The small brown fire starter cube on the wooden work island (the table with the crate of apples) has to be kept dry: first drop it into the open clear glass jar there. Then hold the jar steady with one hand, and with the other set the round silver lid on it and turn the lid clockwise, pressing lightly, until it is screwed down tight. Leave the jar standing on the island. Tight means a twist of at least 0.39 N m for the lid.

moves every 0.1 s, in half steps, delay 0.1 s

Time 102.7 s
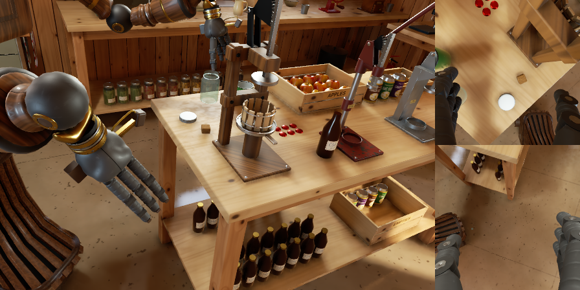C535 R467612370527590534577501436126t500425645i523574647m500574647r477574647e379590383 L512612542528595483467493406126t500576645i523426647m500426647r477426647e419592567

hold
Li500498499r500498499
R499498502 Li500490495r500490495
Li500486493r500486493
L500498500i500480489r500480489
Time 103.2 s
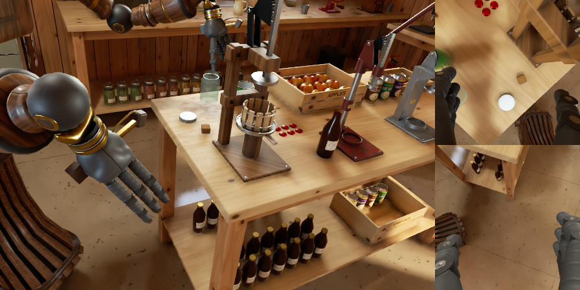C535 R468612370527590534577501436126t500425645i523574647m500574647r477574647e379590383 L512612542528594483467493406126t500576645i523421644m500426647r477421644e419592567

R498500499 Li500484491r500484491
L500500500i500487491r500487491
Li500491492r500491492
hold
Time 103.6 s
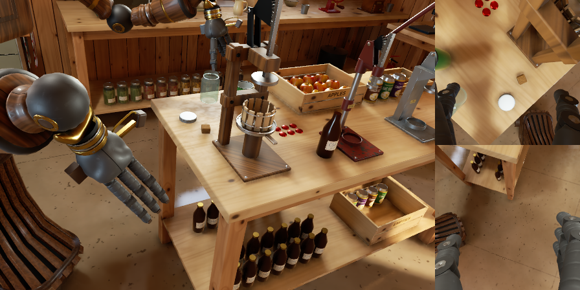C535 R467612370527590534577501436126t500425645i523574647m500574647r477574647e378590383 L513612542528595483467493406126t500576645i523402633m500426647r477402633e419592567

Lt500499500i500496496m500501500r500496496
L497510498498506499500t500491500m500509500
L495528493496518495500t500488500m500512500
L491550488492530491500t500489500m500511500
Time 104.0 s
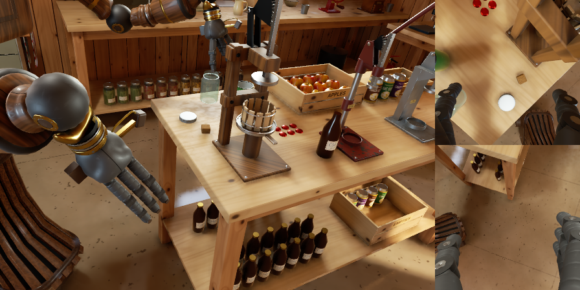C535 R467612370527590534577501436126t500425645i523574647m500574647r477574647e378590383 L512615541528594480460492409118t500569646i523398629m500434647r477398629e418593568

L487568483489542487500t500491499m500511499
R499498502 L484582479486552485500t500492500m500511500
L483592478485556482500t500493500m500511500
L484598477483560481500t500494500m500511500
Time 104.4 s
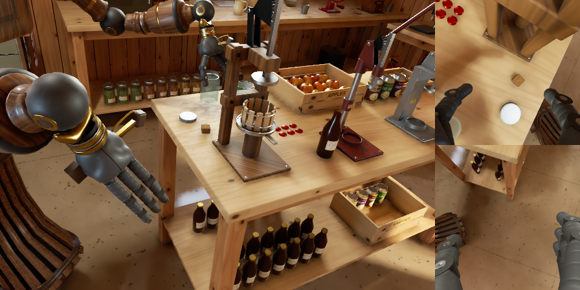C535 R467612370527590534577501436126t500425645i523574647m500574647r477574647e378590382 L509633536527588460429491431095t500559645i523398629m500447647r477398629e410598572

L483598474483560481500t500493500m500505500
L485594475485558482500t500493499m500504500
L487586479487554483500t500492499m500502500
L489568482489544487500t500499500m500508500
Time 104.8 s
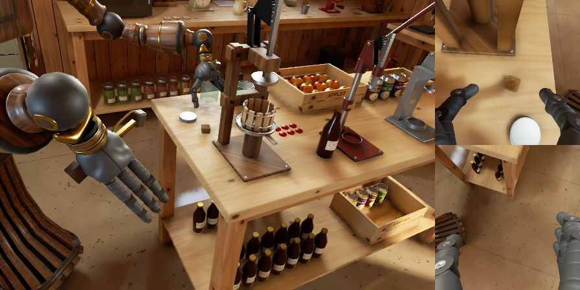C535 R467612370527590534577501436126t500425645i523574647m500574647r477574647e378590383 L505654530516579440405496469082t500552645i523398629m500453647r477398629e411600566

L492550486493532489500t500491501i500501502m500522498r500501502
L493530492495520493500t500497500i500499500m500499500r500499500
L497510498499508497500t500495500i500500501m500502500r500500501
L498500499t500500499m500488500
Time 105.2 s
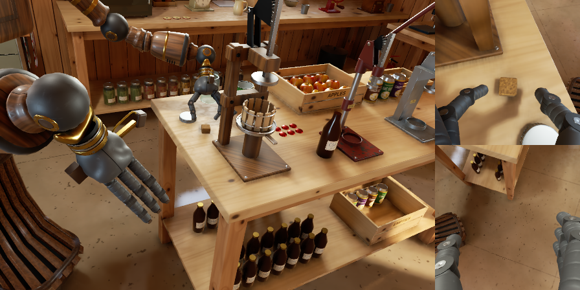C535 R467612370527590534577501436126t500425645i523574647m500574647r477574647e378590383 L504662528509575435401500486069t500547645i523397629m500460647r477397629e415598561

Lm500494500
Lm500500501
L501508498t500492500i500499499m500512500r500499499
L504520493t500488500m500512500
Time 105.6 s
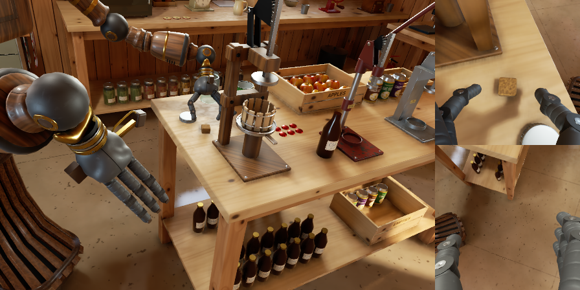C535 R467612370527590534577501436126t500425645i523574647m500574647r477574647e379590383 L504662528509576435401500485071t500547645i523398630m500459647r477398630e415598561

L504526489t500488500m500512499
L503526488t500488500m500512500
L500526488t500488500m500512500
L501526491t500488500m500512500
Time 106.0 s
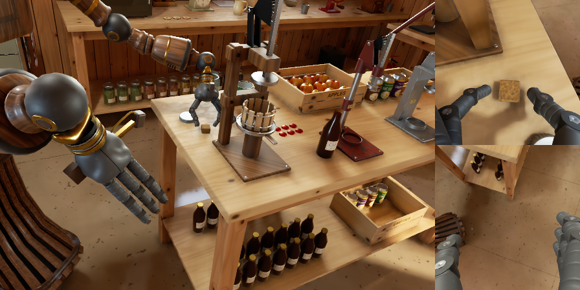C535 R467612370527590534577501436126t500425645i523574647m500574647r477574647e378590383 L505668525509576435401500486042t500534645i523397629m500474647r477397629e418597556

L502520497t500488500m500511500
L501508498t500488500m500505500
Lt500497500m500501500
Lt500497499i500502502m500508497r500502502
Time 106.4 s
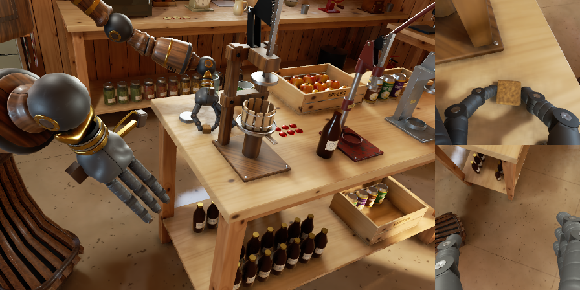C535 R468612370527590534577501436126t500425645i523574647m500574647r477574647e379590383 L505671524509576435401500485029t500525646i523397629m500478648r477397629e420596555

Lt500495497i500506505m500517494r500506505
L501500498t500491496m500520492
Li500506505m500517493r500506505
Lt500488497i500506505m500517494r500506505
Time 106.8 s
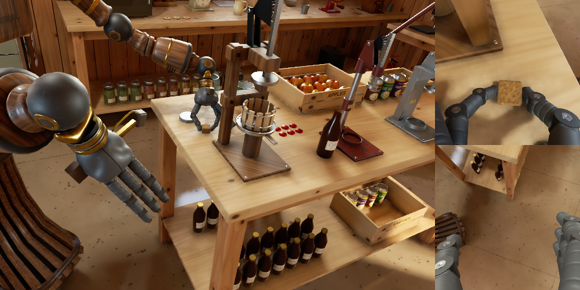C535 R467612370527590534577501436126t500425645i523574647m500574647r477574647e379590383 L505671524509576435401500485027t500526645i523403633m500482646r477402633e420596555

L497484501i500506505r500506505
L499464502500498500500i500507505r500506505
L498446511500492500500r500506504
L491432523500482500500
